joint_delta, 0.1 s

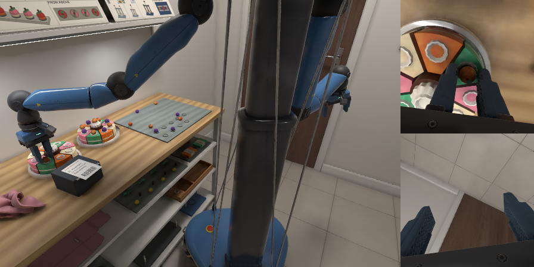R joints 54 -13 126 0 -92 -55, 281 -494 94, 21 -29 -93, 3 96 -29, 94. L joints 102 42 50 0 -92 -45, -39 792 79, 0 0 -100, -84 54 0, 29. Torso joints 711. Base. Camera -778 236 603, 86 -4 -51, -4 -100 0

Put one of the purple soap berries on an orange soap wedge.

L501494545503465499500 B500500500
